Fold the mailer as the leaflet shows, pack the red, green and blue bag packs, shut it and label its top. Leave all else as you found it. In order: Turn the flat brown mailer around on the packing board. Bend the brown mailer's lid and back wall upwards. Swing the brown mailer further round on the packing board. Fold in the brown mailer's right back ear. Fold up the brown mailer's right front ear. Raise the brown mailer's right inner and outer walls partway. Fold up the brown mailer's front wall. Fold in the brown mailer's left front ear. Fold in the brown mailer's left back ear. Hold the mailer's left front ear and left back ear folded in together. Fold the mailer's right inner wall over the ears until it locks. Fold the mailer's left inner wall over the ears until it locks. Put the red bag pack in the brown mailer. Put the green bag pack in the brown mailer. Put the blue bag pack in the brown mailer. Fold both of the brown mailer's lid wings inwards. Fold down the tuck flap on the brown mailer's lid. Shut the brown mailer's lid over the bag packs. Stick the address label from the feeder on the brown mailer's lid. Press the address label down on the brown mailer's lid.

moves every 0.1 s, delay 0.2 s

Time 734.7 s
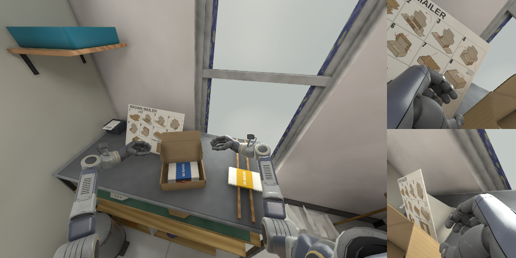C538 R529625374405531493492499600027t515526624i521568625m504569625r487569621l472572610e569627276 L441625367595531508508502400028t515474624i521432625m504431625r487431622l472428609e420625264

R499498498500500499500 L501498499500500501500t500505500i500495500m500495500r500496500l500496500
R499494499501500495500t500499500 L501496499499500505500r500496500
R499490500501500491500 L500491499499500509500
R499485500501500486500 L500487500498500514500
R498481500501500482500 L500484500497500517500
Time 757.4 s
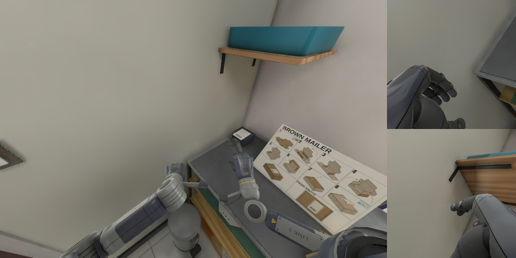C538 R544611350492534594497406534096t515488623i524605624m506606626r490539569l479538562e613604249 L485637335498597524508524403036t515479624i521428625m504428625r487427622l472425609e423626265

R507510515497505500500t500515501i500487501m500488500
R511517526496509501500t500512500i500487500m500488500
R515523536495512501500t500511500i500489500m500488500
R518526541493513501500t500513500i500489500m500488500
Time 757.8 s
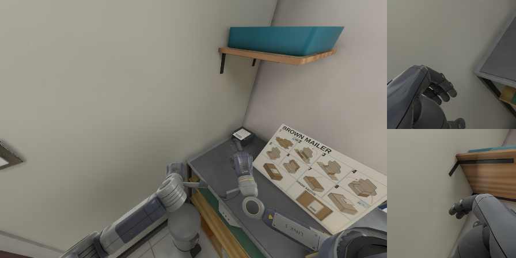C538 R548615357499538593500407538074t515504624i524592626m506594625r490540566l478539560e610608252 L485637335498597524508524403036t515479624i521428625m504428625r487427622l472425609e423626265

R519527541493513501500t500514500i500488500m500488500
R518527541493513501500t500512500i500489500m500488500
R518527541493513501500t500509500i500488500m500488500
R518526541493514501500t500507500i500493500m500488500e476506535
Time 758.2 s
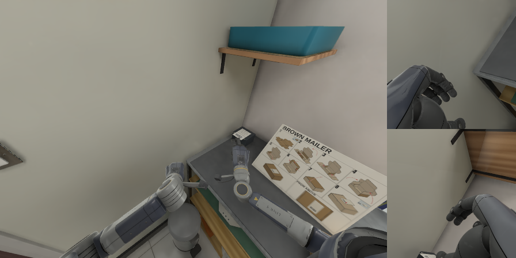C538 R557628375515547587510412546044t515519625i524577626m506579625r490540566l478539560e599617261 L485637335498597524508524403036t515479624i521428625m504428625r487427622l472425609e423626265

R518526541494514501500t501504499i500497499m500497499e477500540
R517524539495511501500t500499500i500498500m500499500
R516521536496508500500t500502500i500498500m500498500
R515518533498505500500t501512497i499493499m500492498r500500498l501501498
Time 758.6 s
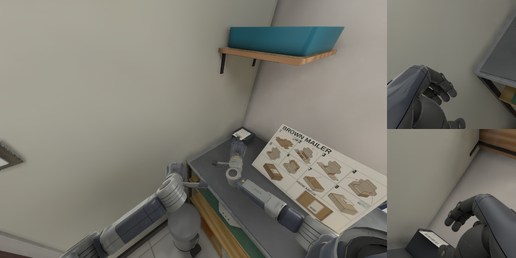C538 R565640392530556577521417552031t515525624i524570625m506571625r490540566l478539560e590618276 L485637335498597524508524403036t515479624i521428625m504428625r487427622l472425609e424626265

R513516529t500501500i500499500m500499500r500499500l501500500
R510512523t500507498i500496499m500497499r500500499l500500499
R507508518t499495501i501501500m500502501r500500501l500500501
R504504510
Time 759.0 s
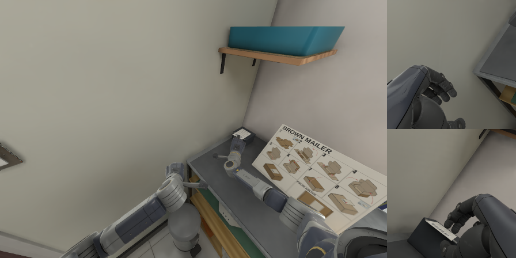C538 R572648405533557575523418552022t515530623i523566625m506567625r490540565l479539559e584614287 L485637334498597524508524403036t515479624i521428625m504428625r487427622l472425609e424626265

Ri500502501
Rt500498501
hold
hold
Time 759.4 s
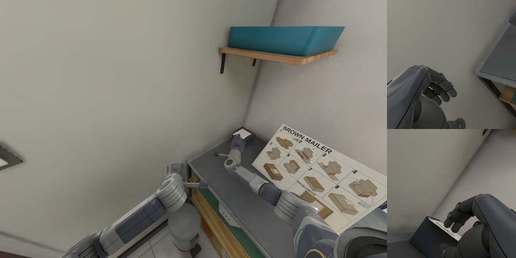C538 R573649408533557575523418552026t515526624i524567625m506567625r490540566l479539559e582613290 L485637334498597524508524403036t515479624i521428625m504428625r487427622l472425609e424626265

R500499499
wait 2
R507499507
R513499515
R512498517
R508499516
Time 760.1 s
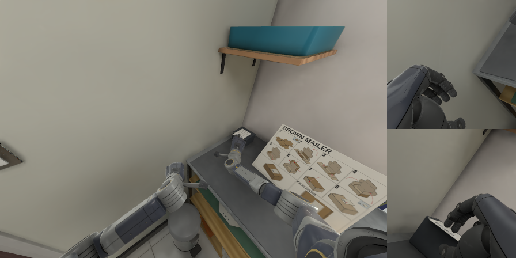C538 R575649411533557575523418552026t515526625i524567626m506567625r490540566l479539559e581611293 L485637335498597524508524403036t515479624i521428625m504428625r487427622l472425609e424626265

R507499516
R506498514
R504498508
hold
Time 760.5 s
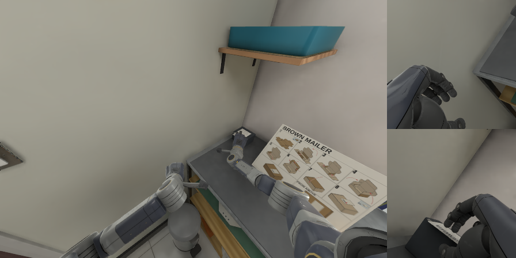C538 R579649418533557575523418552026t515526625i524567626m506567625r490540566l479539559e576607299 L485637334498597524508524403036t515479624i521428625m504428625r487427622l472425609e424626265

hold
hold
hold
hold
R499498497
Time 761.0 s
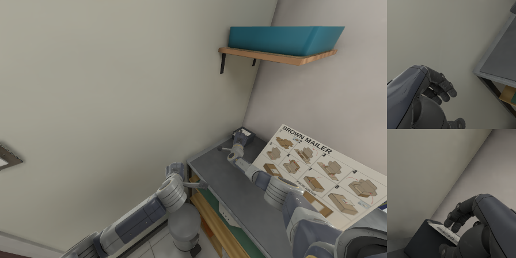C538 R580649420533557575523418552026t515526625i524567626m506567625r490540566l479539559e575607300 L485637334498597524508524403036t515479624i521428625m504428625r487427622l472425609e424626265

hold
R500498498
hold
hold
R499498499t500506500i500495500m500496500
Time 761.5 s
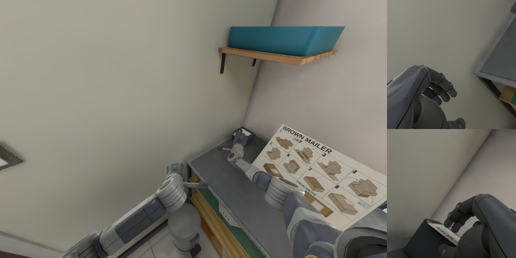C538 R580649419533557575523418552026t515526625i524567626m506567625r490540566l479539559e576607299 L485637334498597524508524403036t515479624i521428625m504428625r487427622l472425609e424626265

R499497499
R499496498t500506500i500494500m500495500
R500496498t500505500i500494500m500495500
R500497498t500505500i500494500m500496500
R500497499t500505500i500494500m500495500
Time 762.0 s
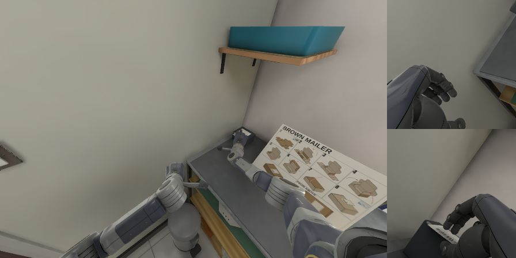C538 R580648419533557575523418552014t515533625i524562626m506562625r490540566l479539559e576607299 L485637334498597524508524403036t515479624i521428625m504428625r487427622l472425609e424626265

R500497499t500505500i500494500m500495500
Rt500505500i500494500m500495500
R499498498i500497500m500495500
R499496498t500500499i500499499m500495500
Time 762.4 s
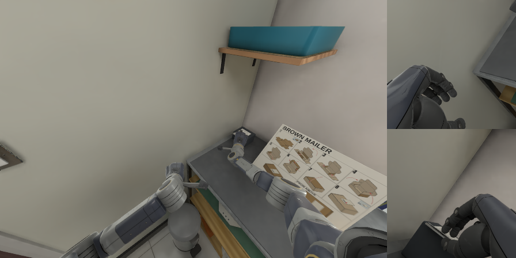C538 R580648419533557575523418552003t515538625i524555626m506556625r490540566l479539559e577607299 L485637334498597524508524403036t515479624i521428625m504428625r487427622l472425609e424626265

R498483497t500505498i499495498m500499499
R497467495t501511496i498492497m500499498r500500498l500500498e521497492
R498459493t502517495i498491497m500497497r500500497e523496491
R498462493t502515495m500494497l501500497e517496492
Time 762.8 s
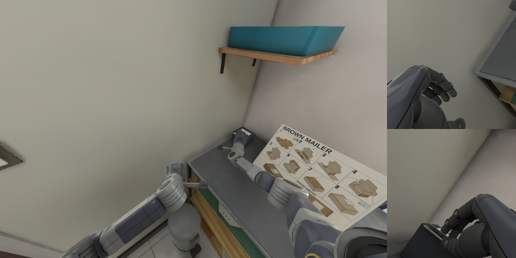C538 R579643419533557575523418552000t515539624i524553626m506552625r490540566l479539559e582607296 L485637334498597524508524403036t515479624i521428625m504428625r487427622l472425609e424626265

R498476495r500500497
Rr500500497l501501498
Rm499493496r500500497l501501498
Rr500500497l500500498
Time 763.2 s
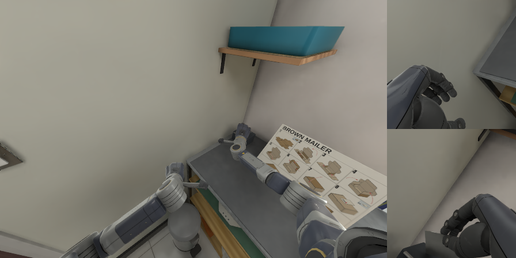C538 R579630417533557575523418552000t515542624i524551626m507554625r490540562l479539556e587606294 L485637335498597524508524403036t515479624i521428625m504428625r487427622l472425609e423626265

Rl500500498
Rr500501497l500500498
R498495495500498500500 L496499498499502500500
R496490490501495500500t502513495l500501498 L491497497498505501500
